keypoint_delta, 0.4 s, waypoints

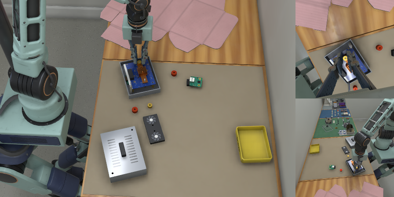R -41 1116 939, 0 100 0, 100 0 -8, 15. Base. Camera 1176, -1 82 57, 100 1 0

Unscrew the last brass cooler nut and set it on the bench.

R493500496522500484479500520 B500500500
